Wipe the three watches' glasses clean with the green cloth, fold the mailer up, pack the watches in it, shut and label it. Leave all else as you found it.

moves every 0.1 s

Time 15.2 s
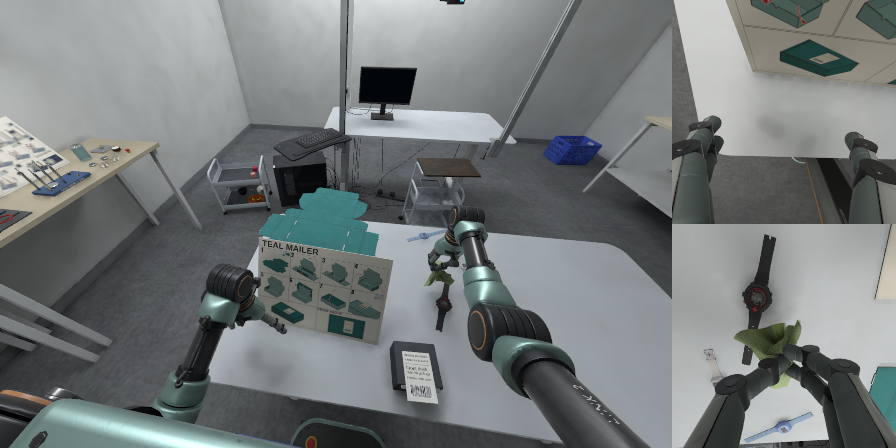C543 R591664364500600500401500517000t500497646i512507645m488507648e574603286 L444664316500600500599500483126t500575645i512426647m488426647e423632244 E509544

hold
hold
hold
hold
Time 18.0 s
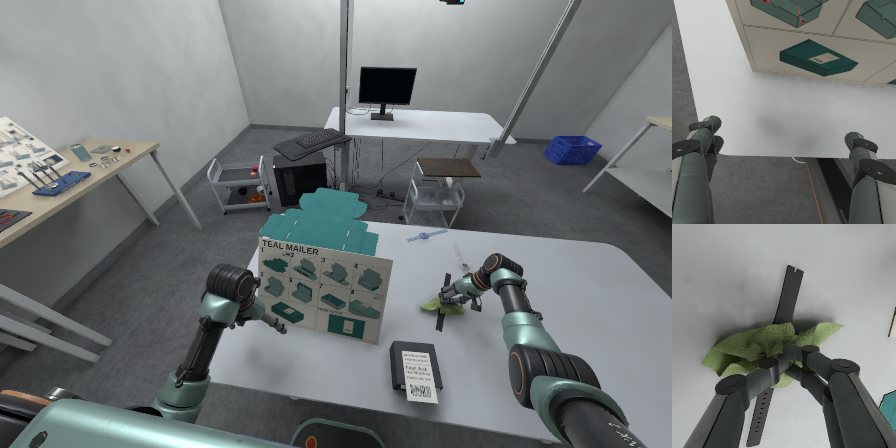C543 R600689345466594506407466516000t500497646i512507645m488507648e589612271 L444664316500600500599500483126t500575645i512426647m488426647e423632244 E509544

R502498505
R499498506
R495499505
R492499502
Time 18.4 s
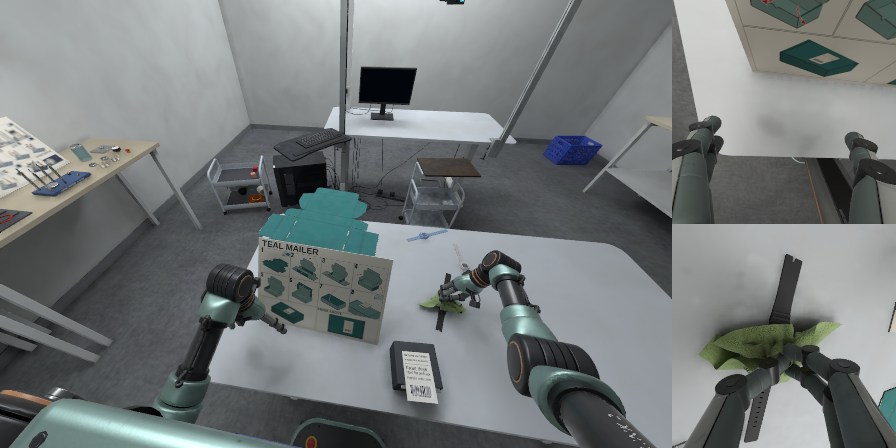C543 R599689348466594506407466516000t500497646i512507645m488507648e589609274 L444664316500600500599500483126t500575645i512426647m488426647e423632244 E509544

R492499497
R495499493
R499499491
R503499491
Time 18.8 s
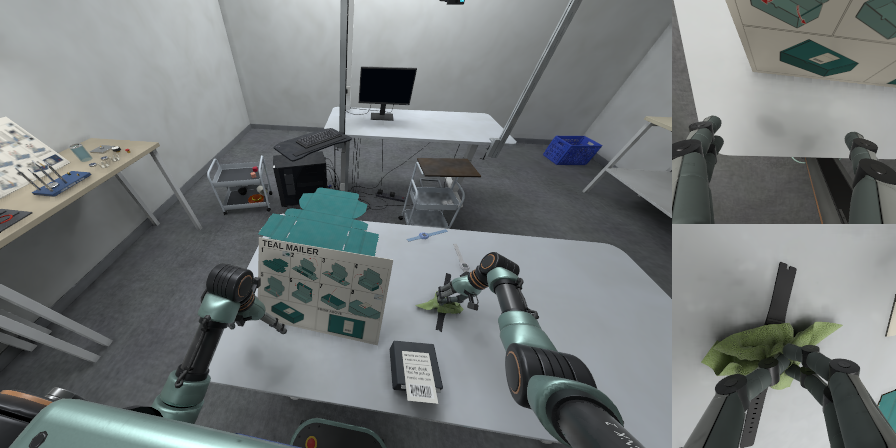C543 R597689346467594506407466516000t500497646i512507645m488507648e588612271 L444664316500600500599500483126t500575645i512426647m488426647e423632244 E509544

R506499494
R507499499
R506499504
R503499506
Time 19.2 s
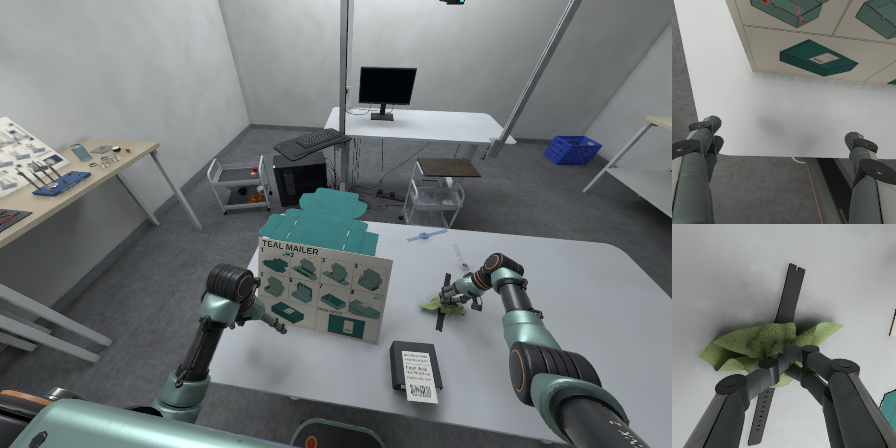C543 R600689346466594506407466516000t500497646i512507645m488507648e589611272 L444664316500600500599500483126t500575645i512426647m488426647e423632244 E509544

R498498507
R494498505
R492499501
R493499497
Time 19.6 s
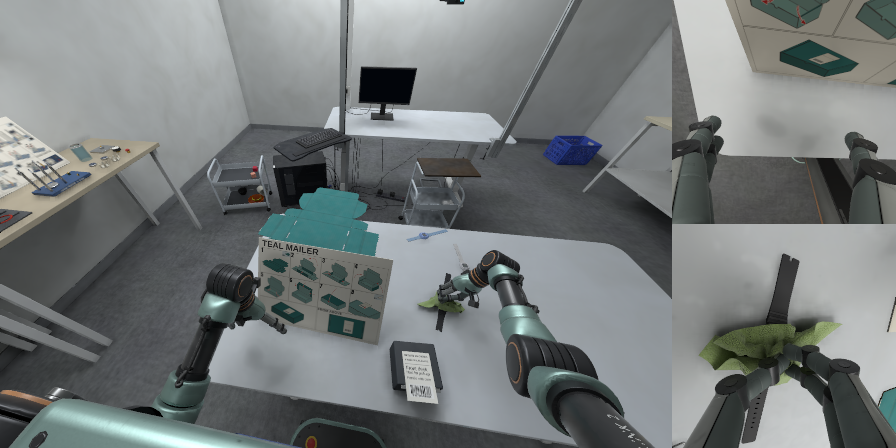C543 R599689348466594506407466516000t500497646i512507645m488507648e588610274 L444664316500600500599500483126t500575645i512426647m488426647e423632244 E509544

R495499493
R498499491
R503499494
R505499498
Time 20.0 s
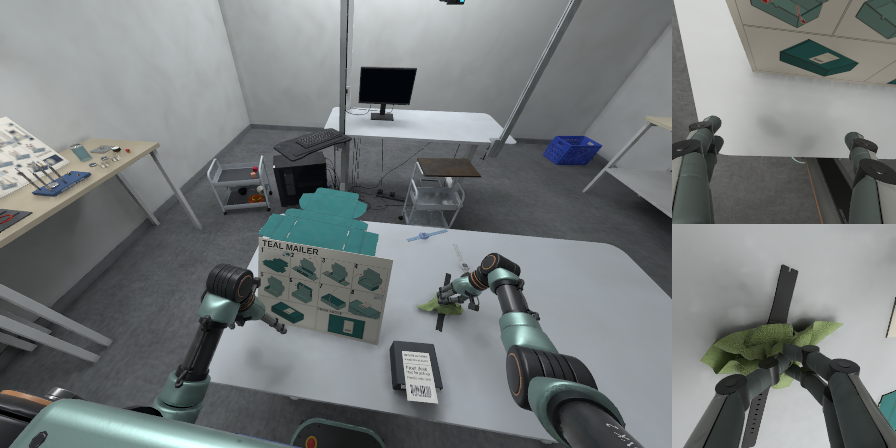C543 R598689346466594506407466516000t500498646i512507645m488507648e588613271 L444664316500600500599500483126t500575645i512426647m488426647e423632244 E509544

R504499501
R501496503
R500482504
R500468505500500498500
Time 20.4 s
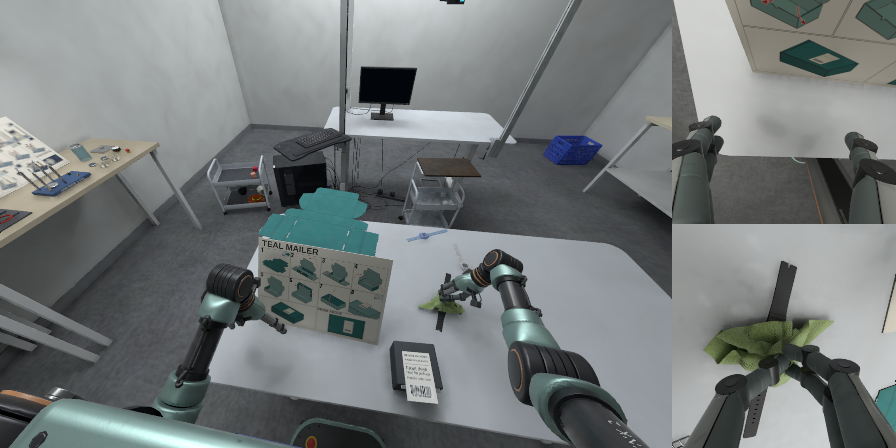C543 R599685347467594506407466516000t500498646i512507645m488507648e589611272 L444664316500600500599500483126t500575645i512426647m488426647e423632244 E509544

R502468511499500493500
R503477517498500488500
R503483523497500485500
R504485524497500484500
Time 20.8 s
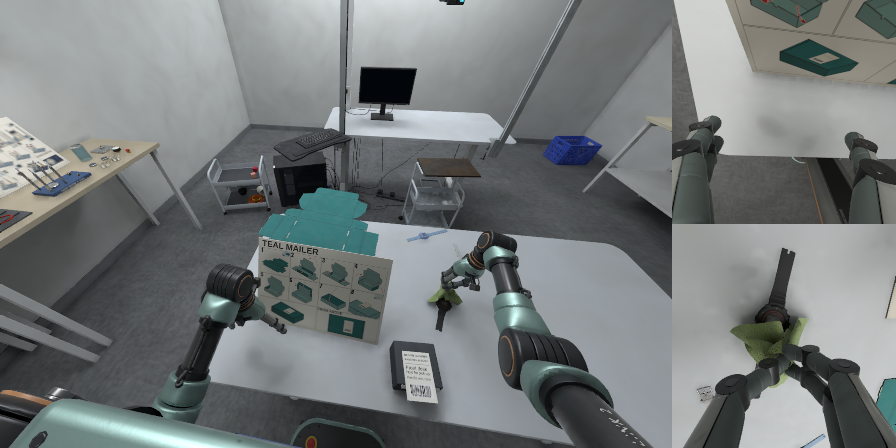C543 R601676355483598503403483517000t500498646i512507645m488507648e586609277 L444664316500600500599500483126t500575645i512426647m488426647e423632244 E509544

R504485525497500484500
R504486522498500485500
R502490514499500490500
R501495504
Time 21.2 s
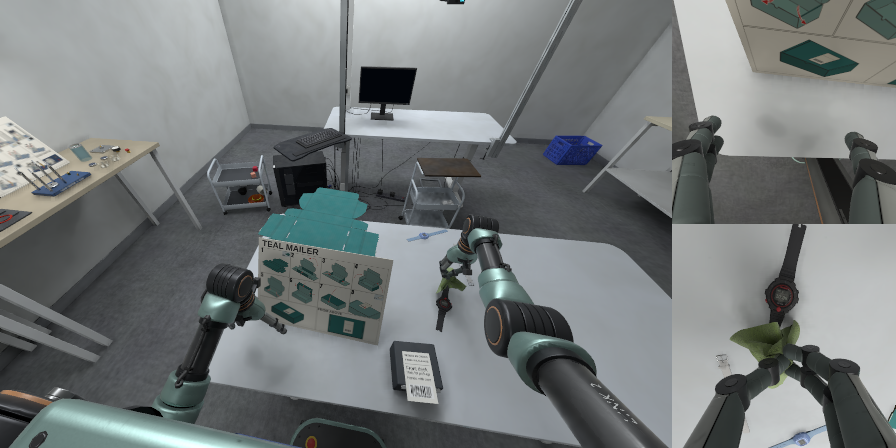C543 R603672362499600500401499517000t500498646i512507645m488507648e581600286 L444664316500600500599500483126t500575645i512426647m488426647e423632243 E509544

L500499499
hold
hold
hold
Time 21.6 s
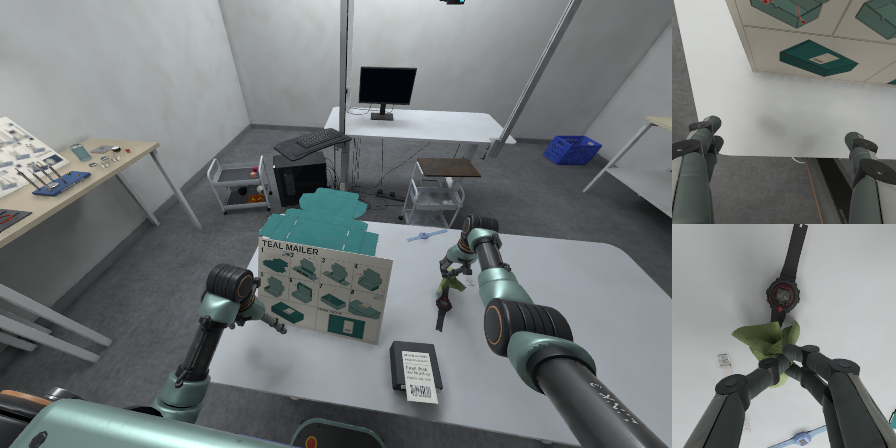C543 R603672362500600500401500517000t500498646i512507645m488507648e581600287 L444664316500600500599500483126t500575645i512426647m488426647e423632244 E509544

hold
hold
hold
hold
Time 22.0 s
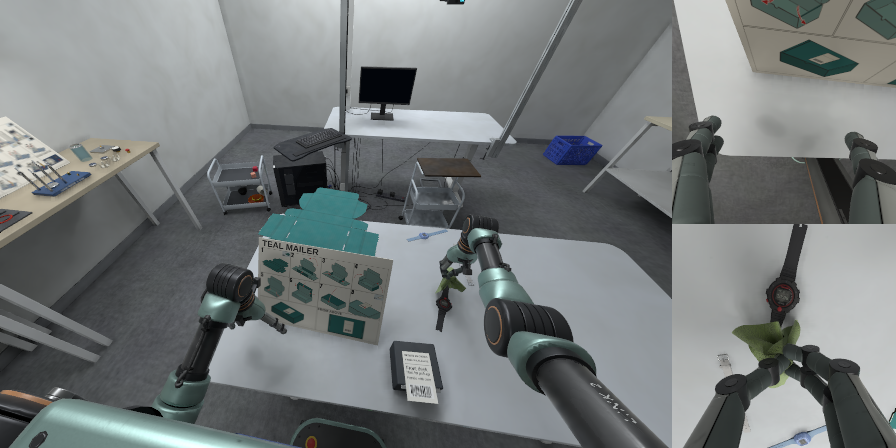C543 R603672362500600500401500517000t500498646i512507645m488507648e581600287 L444664316500600500599500483126t500575645i512426647m488426647e423632244 E509544

hold
hold
hold
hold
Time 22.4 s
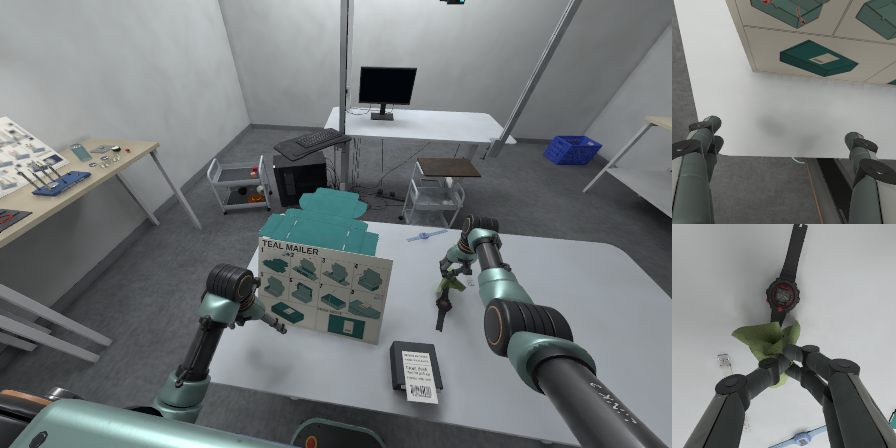C543 R603672362500600500401500517000t500498646i512507645m488507648e581600287 L444664316500600500599500483126t500575645i512426647m488426647e423632244 E509544

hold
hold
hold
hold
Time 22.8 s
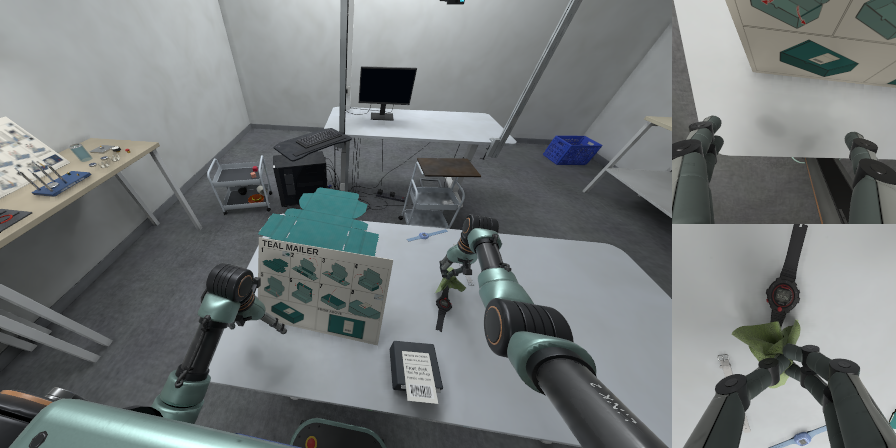C543 R603672362500600500401500517000t500498646i512507645m488507648e581600287 L444664316500600500599500483126t500575645i512426647m488426647e423632244 E509544

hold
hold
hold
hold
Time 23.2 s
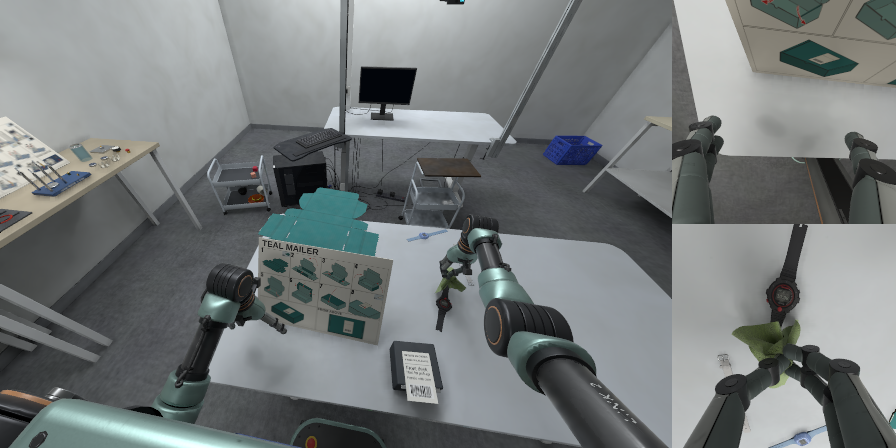C543 R603672362500600500401500517000t500498645i512507645m488507648e581600287 L444664316500600500599500483126t500575645i512426647m488426647e423632244 E509544

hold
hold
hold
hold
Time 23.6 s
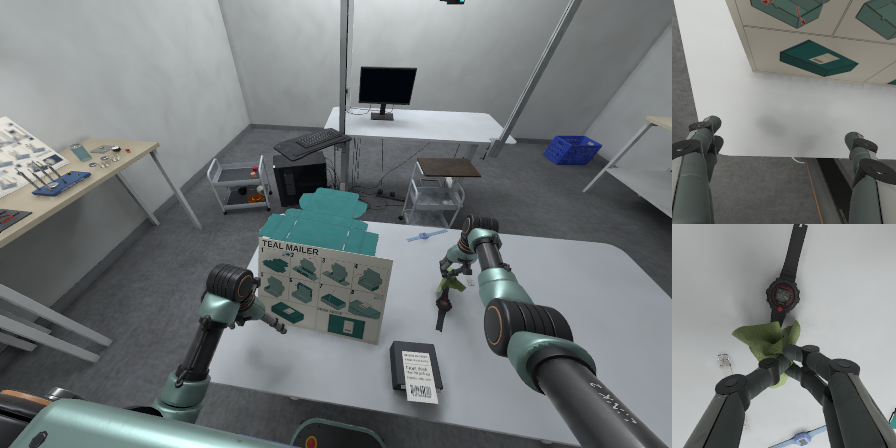C543 R603672362500600500401500517000t500498645i512507645m488507648e581600287 L444664316500600500599500483126t500575645i512426647m488426647e423632244 E509544

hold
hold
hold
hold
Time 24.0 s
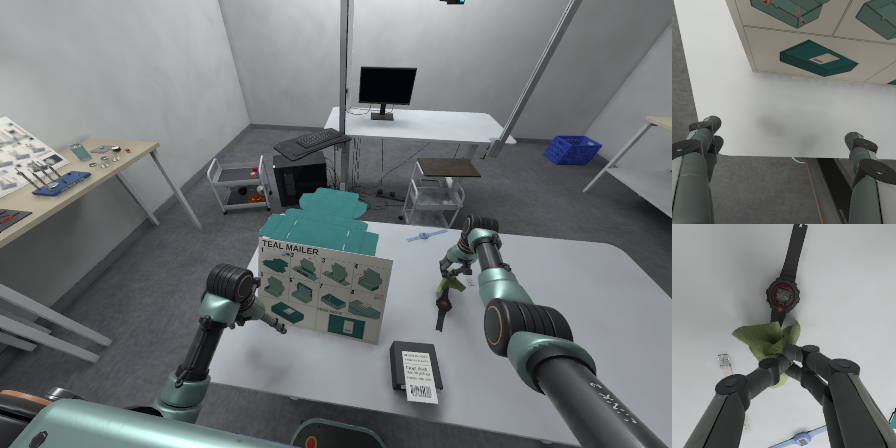C543 R603672362500600500401500517000t500498645i512507645m488507648e581600287 L444664316500600500599500483126t500575645i512426647m488426647e423632244 E509544

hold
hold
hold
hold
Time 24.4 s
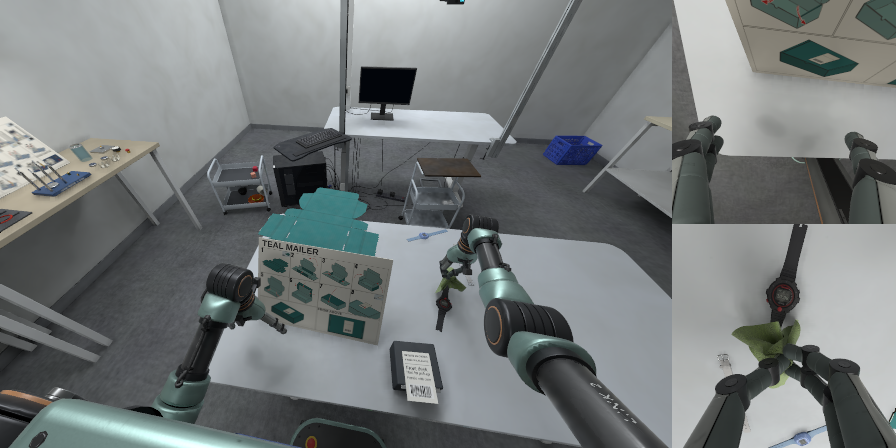C543 R603672362500600500401500517000t500498645i512507645m488507648e581600287 L444664316500600500599500483126t500575645i512426647m488426647e423632244 E509544

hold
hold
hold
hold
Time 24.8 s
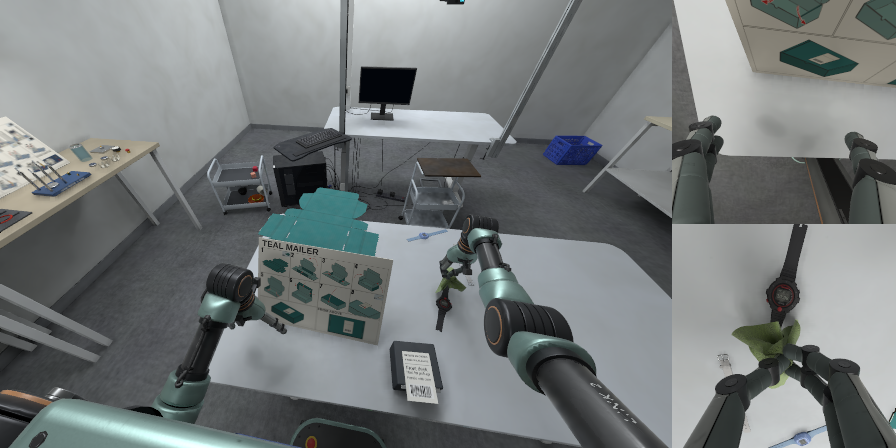C543 R603672362500600500401500517000t500498645i512507645m488507648e581600287 L444664316500600500599500483126t500575645i512426647m488426647e423632244 E509544

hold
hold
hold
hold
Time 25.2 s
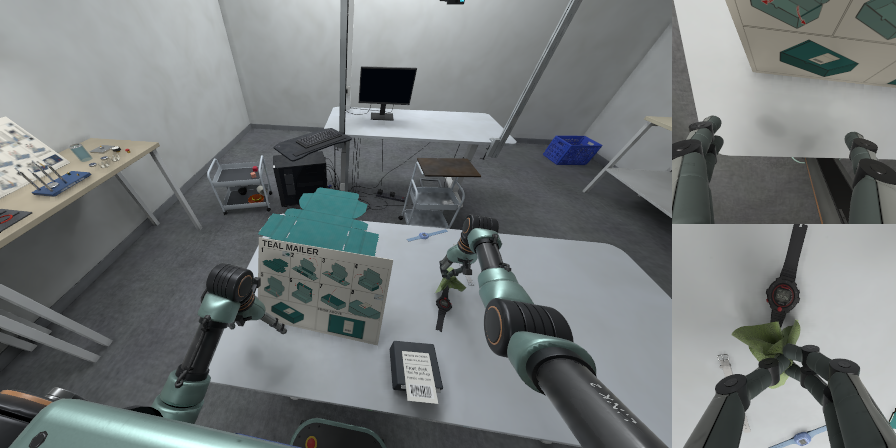C543 R603672362500600500401500517000t500498645i512507645m488507648e581600287 L444664316500600500599500483126t500575645i512426647m488426647e423632244 E509544

Rt500532476
hold
hold
hold
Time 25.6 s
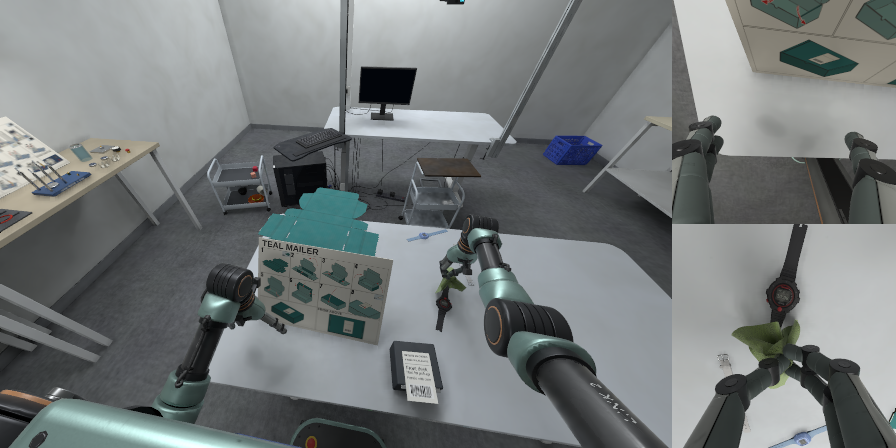C543 R603672362500600500401500517000t500498645i512507645m488507648e581600287 L444664316500600500599500483126t500575645i512426647m488426647e423632244 E509544

hold
hold
hold
hold
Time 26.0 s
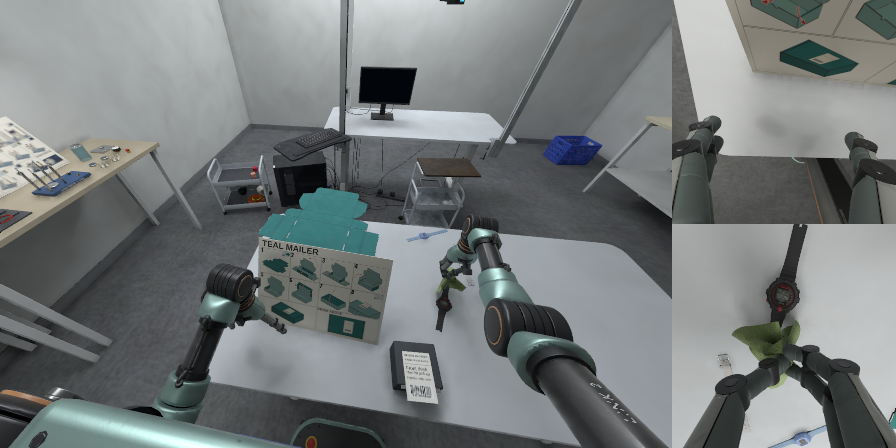C543 R603672362500600500401500517000t500498645i512507645m488507648e581600287 L444664316500600500599500483126t500575645i512426647m488426647e423632244 E509544

hold
hold
hold
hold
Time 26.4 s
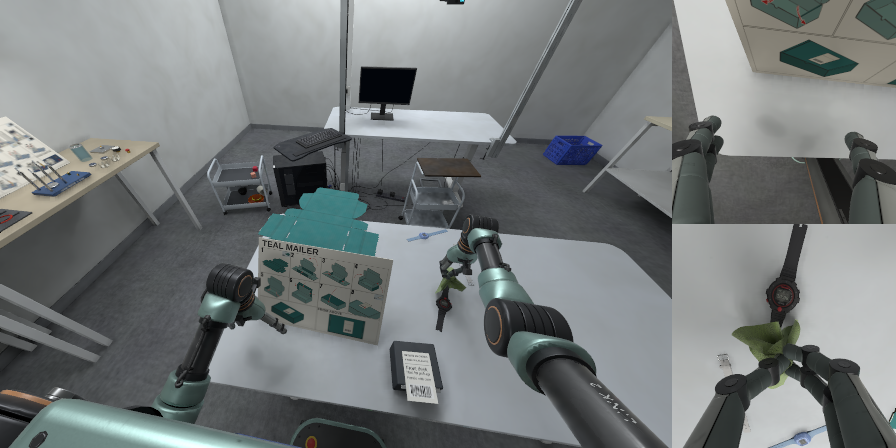C543 R603672362500600500401500517000t500498645i512507645m488507648e581600287 L444664316500600500599500483126t500575645i512426647m488426647e423632244 E509544

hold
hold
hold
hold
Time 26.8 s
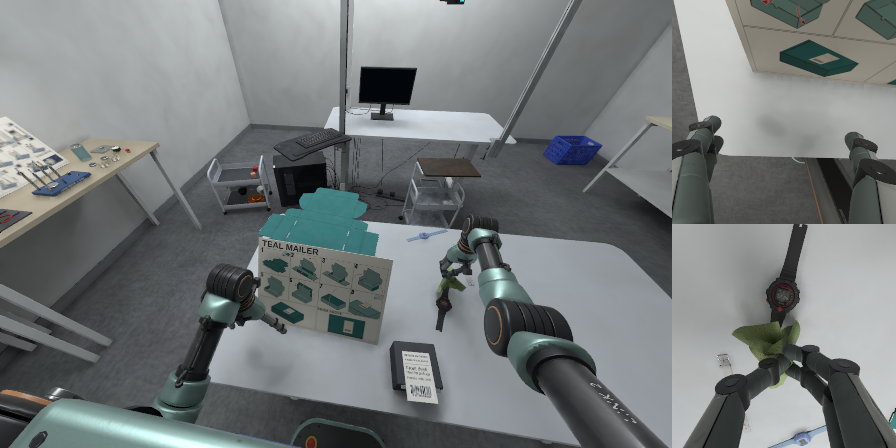C543 R603672362500600500401500517000t500498645i512507645m488507648e581600287 L444664316500600500599500483126t500575645i512426647m488426647e423632244 E509544

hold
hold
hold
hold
